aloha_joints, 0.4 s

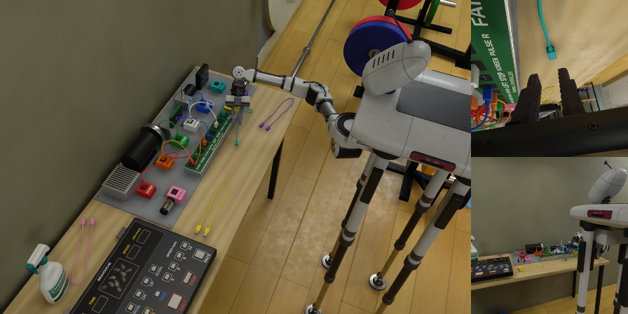R joints 62 80 -82 76 120 -100 87, 740 -117 930, -24 62 -75, -93 -36 0, 23. Torso joints 646. Base. Camera 209 1309 2415, 23 -62 -75, -92 -39 4
[1.088, 1.397, -1.427, 1.329, 2.096, -1.747, 1.524, 0.21, 0.646, 0.000, 0.000, 0.000]

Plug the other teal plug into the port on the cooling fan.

[1.113, 1.352, -1.439, 1.348, 2.115, -1.710, 1.545, 0.21, 0.647, 0.000, 0.000, 0.000]
